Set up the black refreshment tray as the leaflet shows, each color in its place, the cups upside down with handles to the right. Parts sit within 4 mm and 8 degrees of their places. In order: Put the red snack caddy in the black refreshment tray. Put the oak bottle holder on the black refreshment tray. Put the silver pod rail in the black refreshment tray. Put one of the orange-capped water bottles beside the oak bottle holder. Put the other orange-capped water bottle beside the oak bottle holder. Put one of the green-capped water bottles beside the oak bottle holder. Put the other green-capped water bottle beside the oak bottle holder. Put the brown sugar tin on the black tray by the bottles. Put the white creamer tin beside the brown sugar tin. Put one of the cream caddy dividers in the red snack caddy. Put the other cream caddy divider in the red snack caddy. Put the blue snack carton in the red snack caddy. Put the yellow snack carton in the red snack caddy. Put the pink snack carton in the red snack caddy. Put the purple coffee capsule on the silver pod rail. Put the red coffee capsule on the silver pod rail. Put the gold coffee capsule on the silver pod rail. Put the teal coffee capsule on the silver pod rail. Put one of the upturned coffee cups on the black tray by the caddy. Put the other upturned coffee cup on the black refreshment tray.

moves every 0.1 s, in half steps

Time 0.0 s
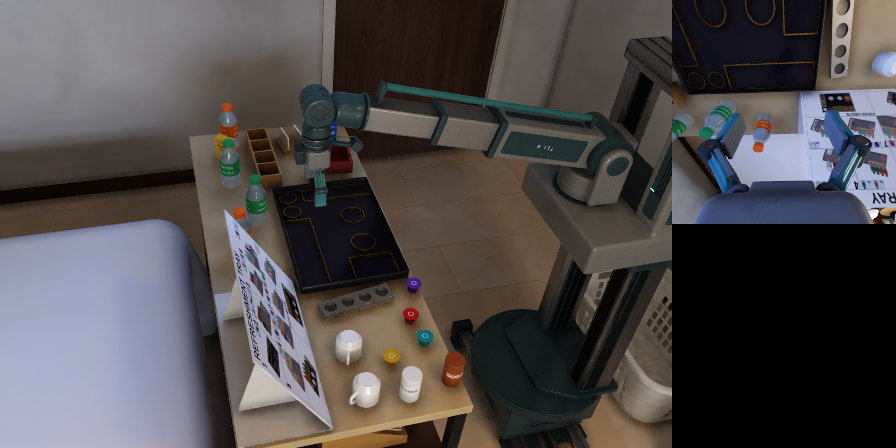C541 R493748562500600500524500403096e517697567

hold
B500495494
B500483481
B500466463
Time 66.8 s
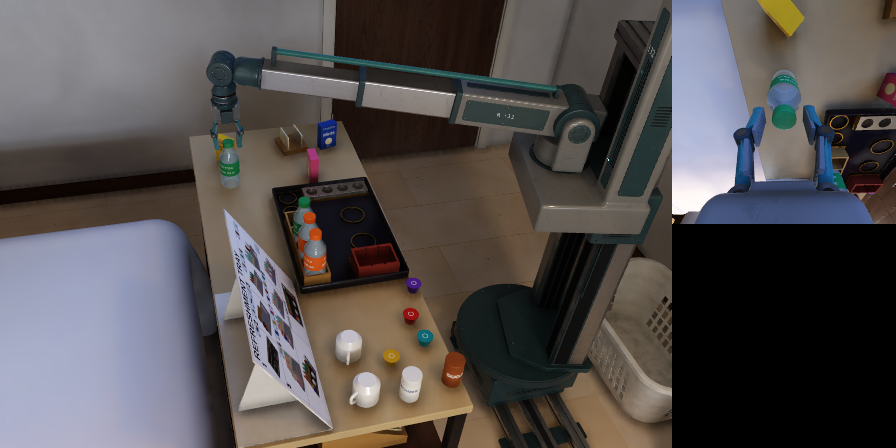C541 R432773644500600500597500524046e457718643

hold
hold
hold
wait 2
R502480498500500500504
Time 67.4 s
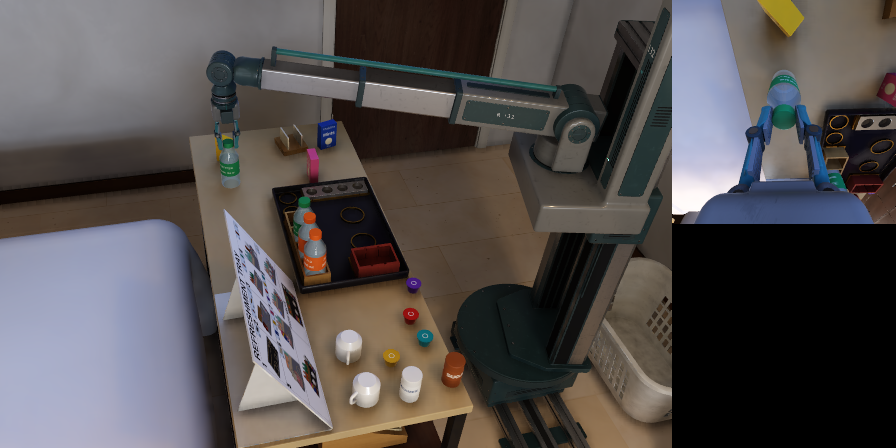C541 R432773644500600500597500524028e457718643

R509458491
R528432472
R552418449
R573416426
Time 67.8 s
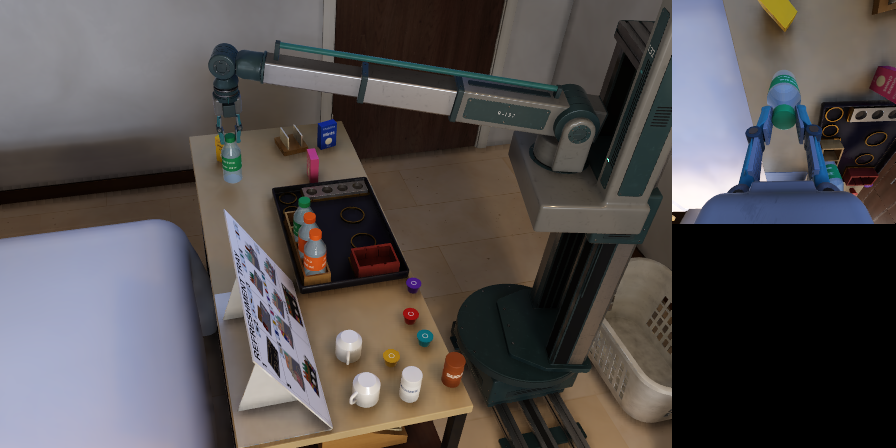C541 R434767642500600500597500524028e460711640

R587424411
R594436404
R599444401
R599452399
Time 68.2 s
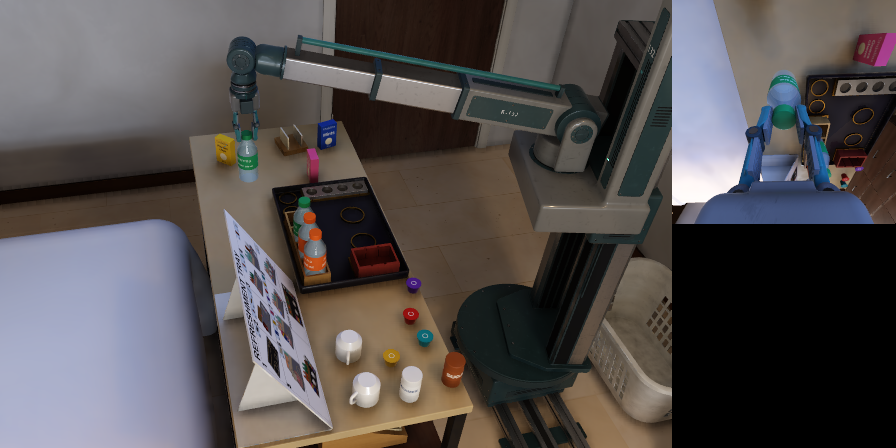C541 R449754627500600500597500524028e473702628

R602454397
R602456397
R602456395
R602460395
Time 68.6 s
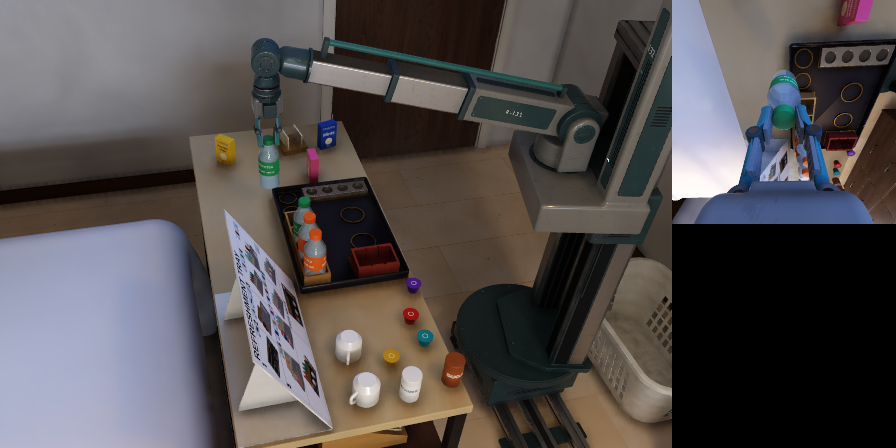C541 R465747611500600500597500524028e489696614

R602470397
R592500406
R580534421
R552564447
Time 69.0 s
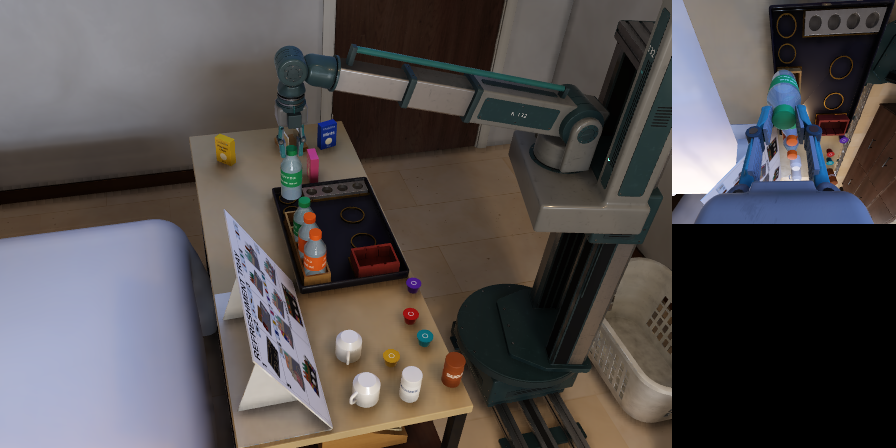C541 R478745598500600500597500524028e503695601

R529578470
R512568488
R503550496
R502528500
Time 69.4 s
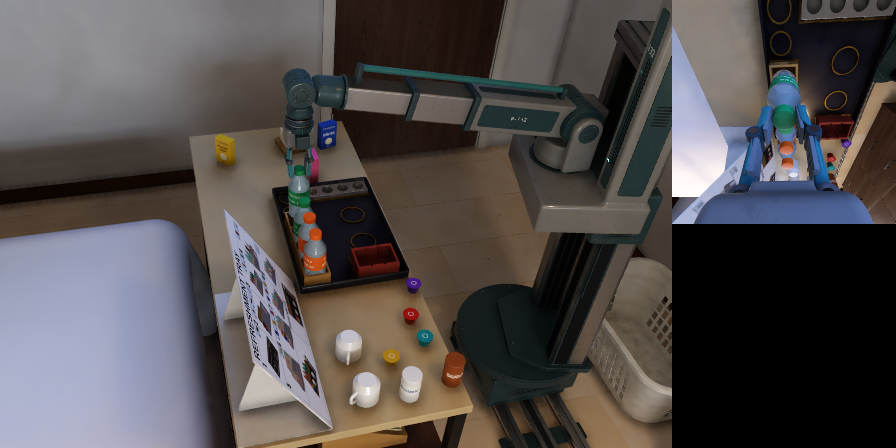C541 R483757593500600500597500524028e507705598

hold
hold
R500500500
hold
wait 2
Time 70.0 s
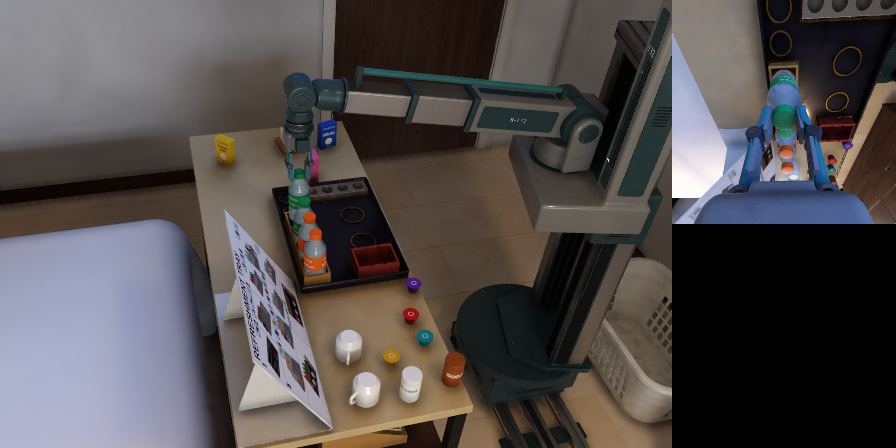C541 R483759593500600500597500524028e507707598

R500500500
R500504500
R500510500
R500516500
R500526500
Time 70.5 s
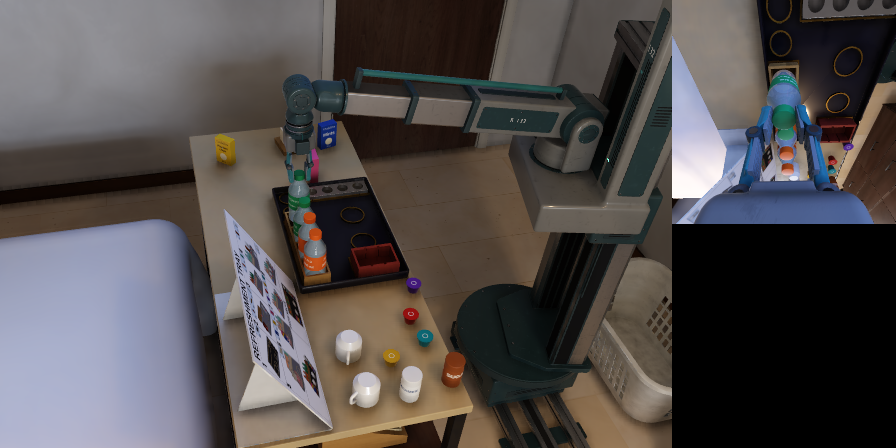C541 R483760593500600500597500524028e507708598

R500536500
R500544500
R500544500
R500536500
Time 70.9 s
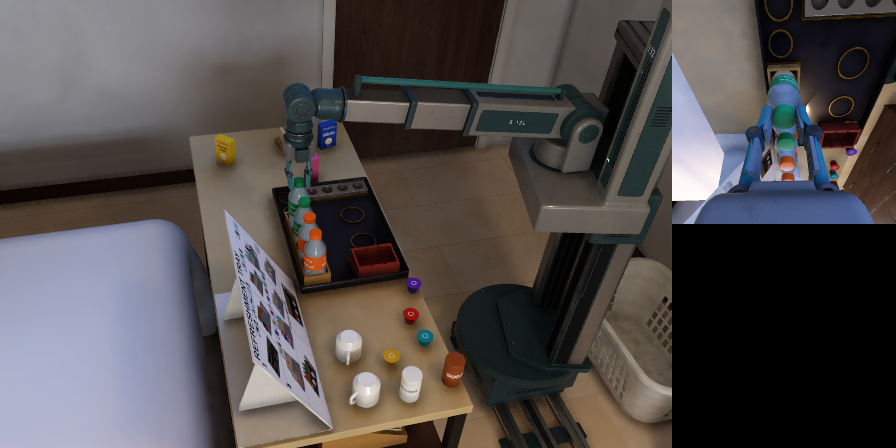C541 R483765593500600500597500524028e507713598

R500522500
R500510500
hold
hold
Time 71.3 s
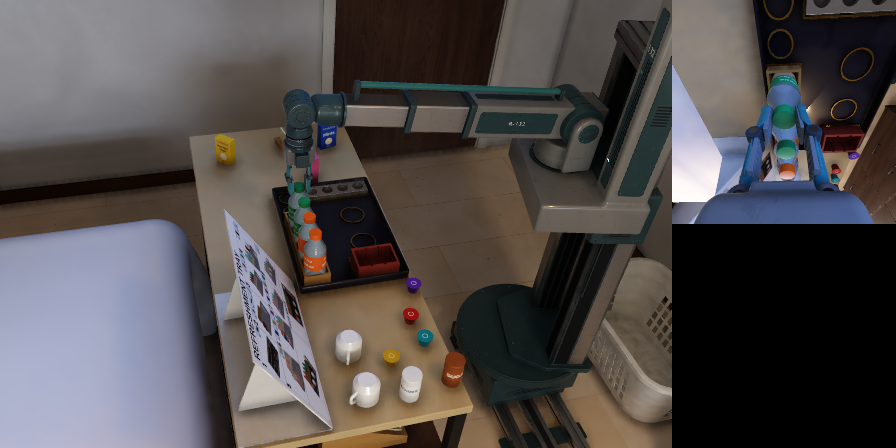C541 R483769593500600500597500524028e507716598

hold
hold
R500500500500500500515
hold
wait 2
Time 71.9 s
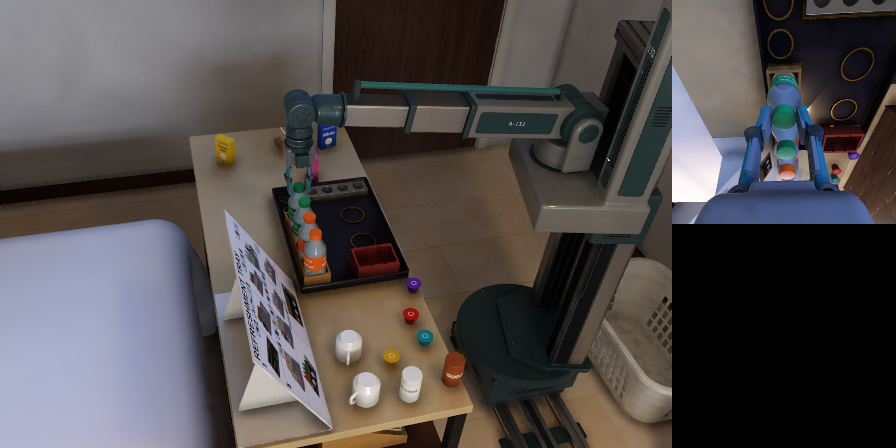C541 R483769593500600500597500524031e507716598

hold
hold
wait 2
R502482500
R505462497500500500518
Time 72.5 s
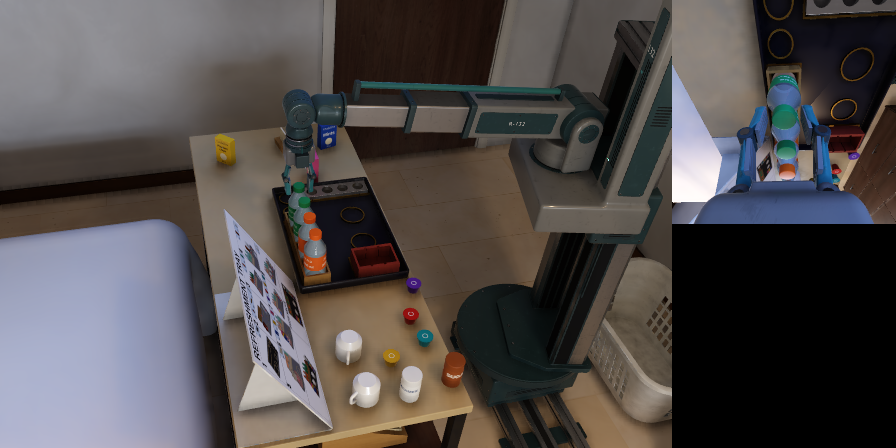C541 R483769593500600500597500524043e507716598

R517438478
R533426454
R555438425
R570460403
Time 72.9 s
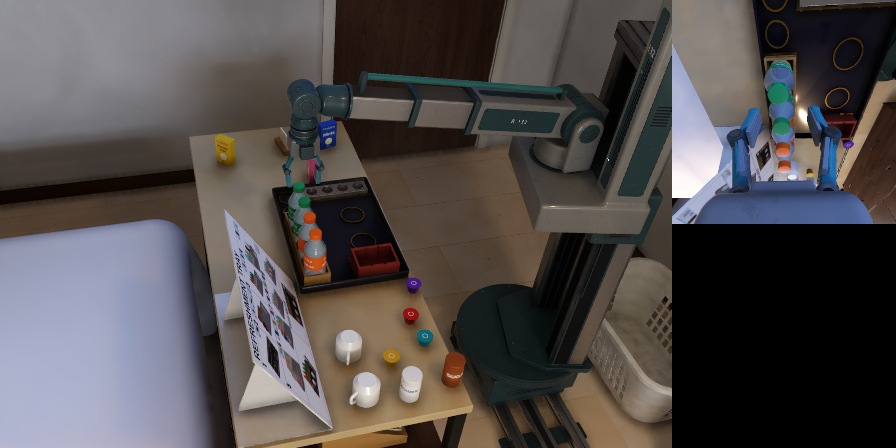C541 R487759588500600500597500524061e511707594

R583486389
R586502381
R588512379
R588516379
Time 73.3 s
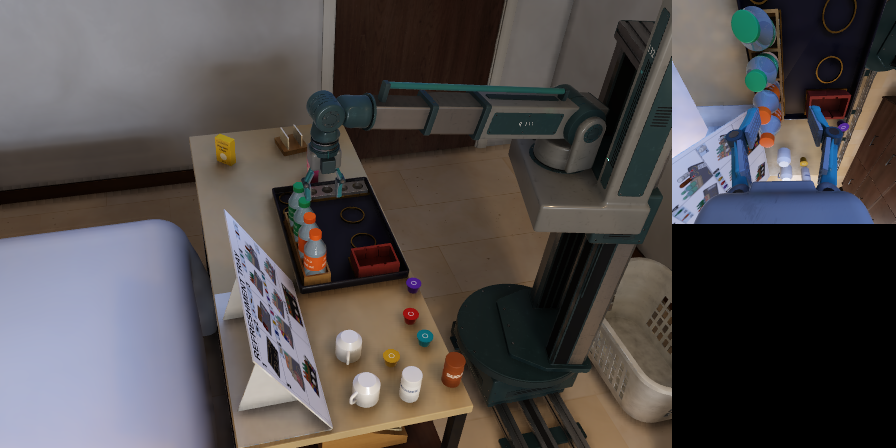C541 R500758570500600500597500524061e523706579

R588520379
R588520381
R588520381
R588520381
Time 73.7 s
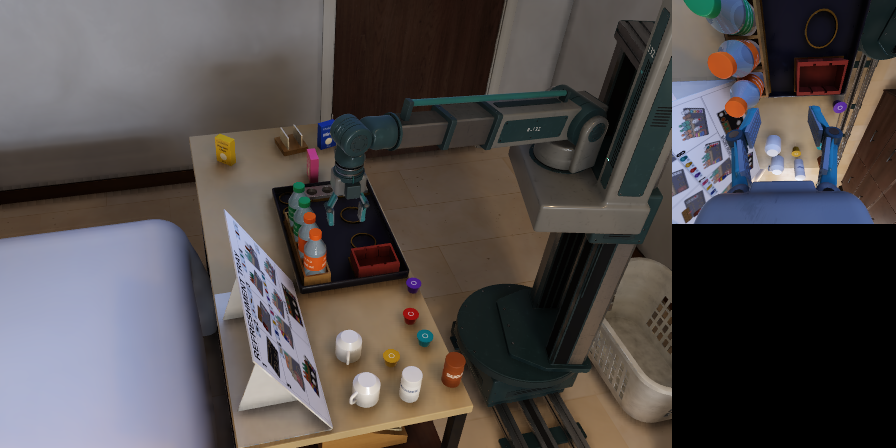C541 R512761554500600500597500524061e535709563

R588520379
R588522379
R588520379
R588520381
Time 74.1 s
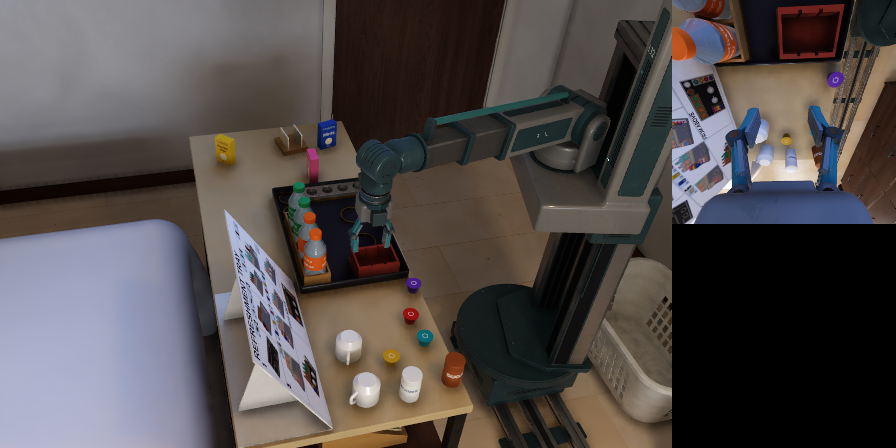C541 R527764533500600500597500524061e547712548

R588520381
R588520381
R588520379
R588520379
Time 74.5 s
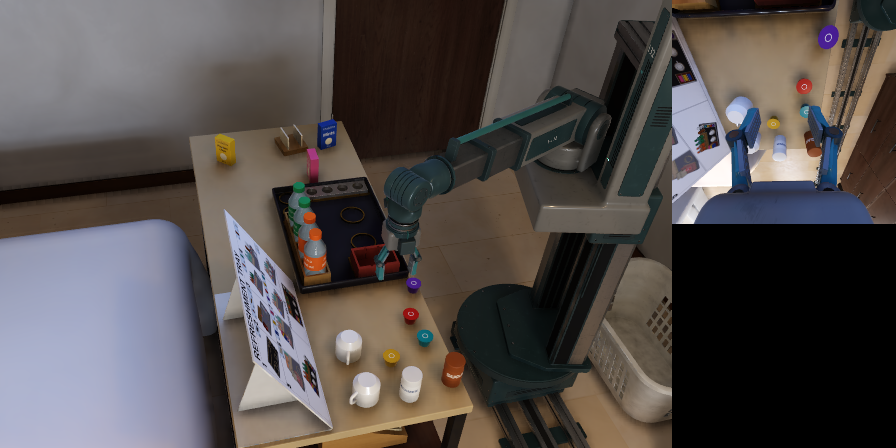C541 R541767515500600500597500524061e558714532

R588522379
R588522381
R586524381
R585530383
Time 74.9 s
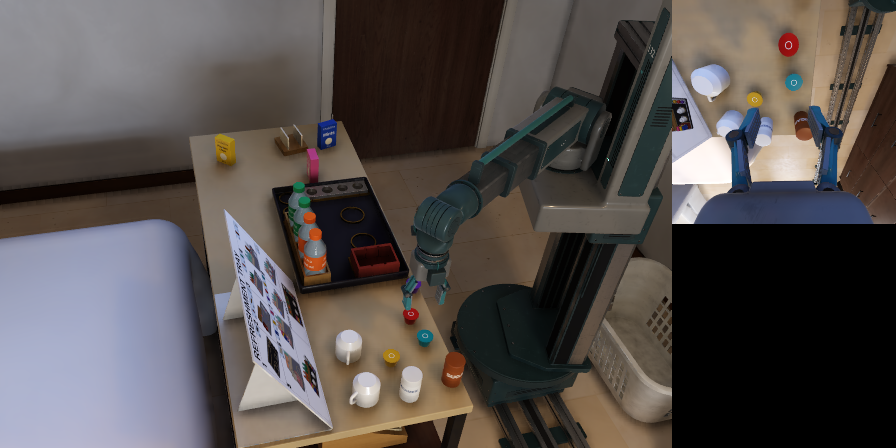C541 R554771496500600500597500524061e570717516

R583540387
R577550396
R562556416
R545558440
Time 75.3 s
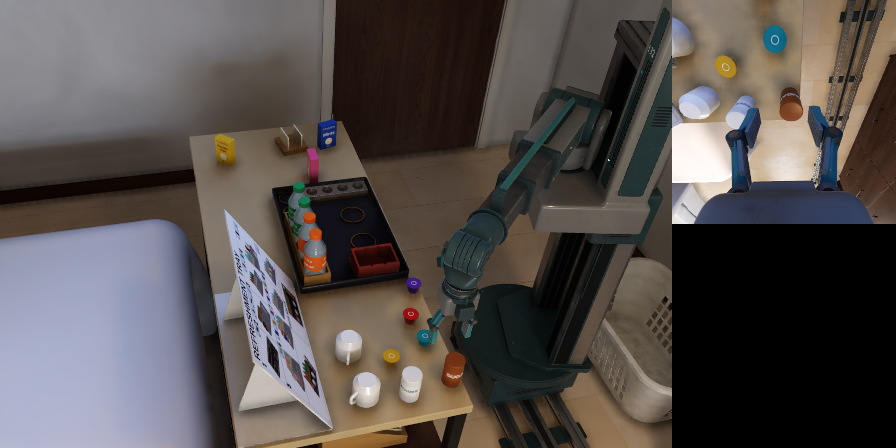C541 R565776481500600500597500524061e580723501

R525546465
R513532482
hold
hold
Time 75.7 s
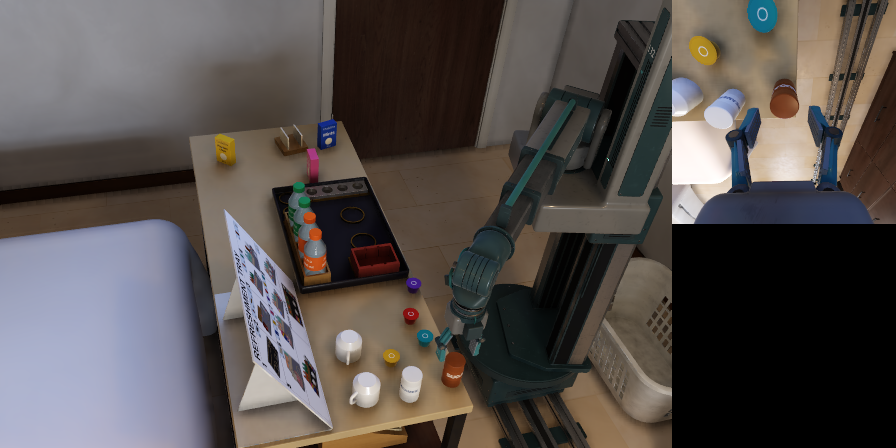C541 R570783475500600500597500524061e582728497

hold
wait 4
R500508502
R500518502
R500534502
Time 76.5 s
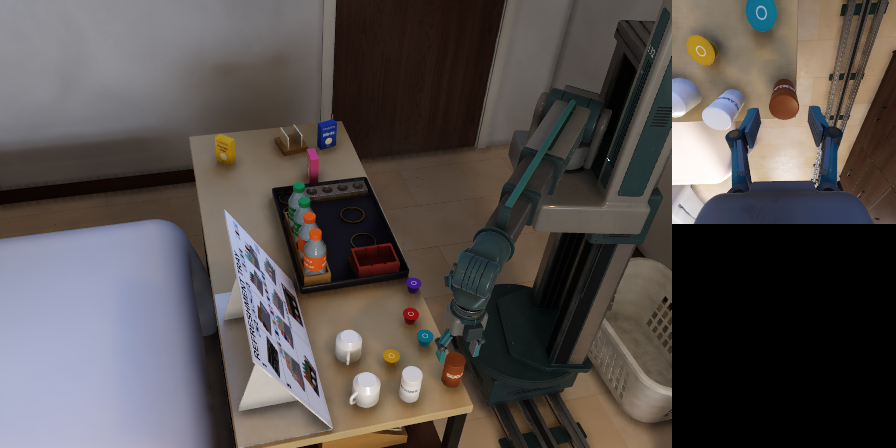C541 R570785475500600500597500524061e582729497

R500544500
R500542500
R500530500
hold
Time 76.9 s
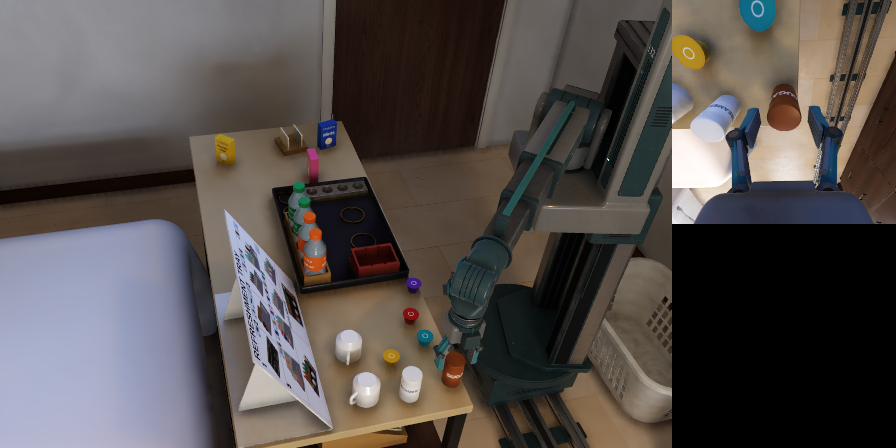C541 R570791475500600500597500524061e582734497

hold
hold
R500500500500500500475
hold
hold
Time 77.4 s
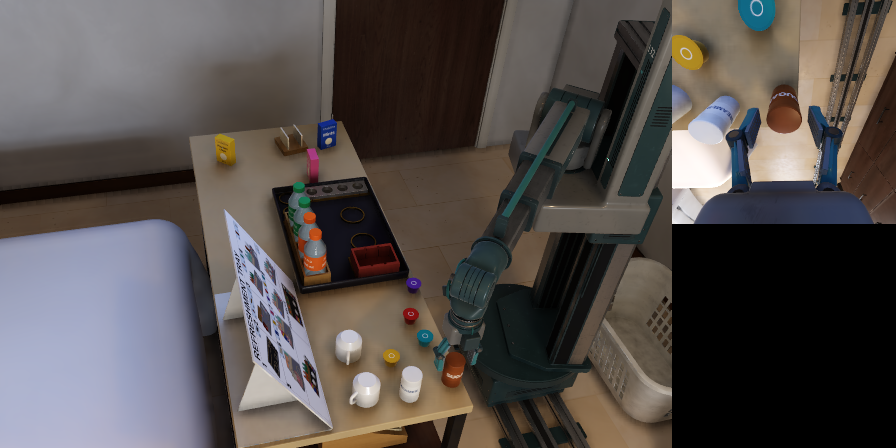C541 R570792475500600500597500524059e582735497

hold
hold
hold
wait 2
R500484500
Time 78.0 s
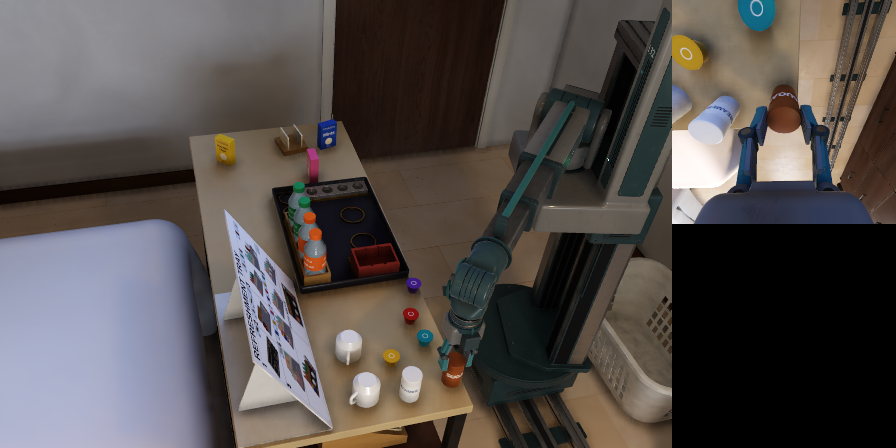C541 R570792475500600500597500524041e582735497

R497464506
R484436524
R467418548
R449414576
